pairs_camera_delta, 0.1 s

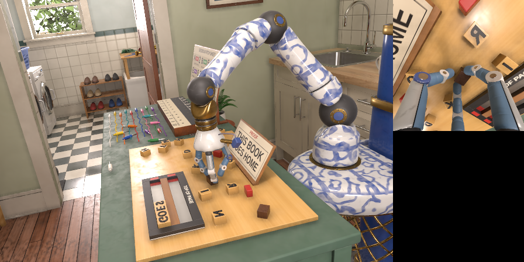R 52 126 922, 16 92 37, -91 28 -30, 26, tips 0 -18 145, 21 8 146, -21 9 146. Base. Camera 480, -11 -93 -35

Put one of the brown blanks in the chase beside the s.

position x=-3 y=-12 z=-4 rotation rx=+0.1 ry=-0.5 rz=-0.1 grip=-15 index index_x=-8 index_y=-1 index_z=-3 middle middle_x=+8 middle_y=-2 middle_z=-3 | base forward=+0 left=+0 turn_left=+0.0
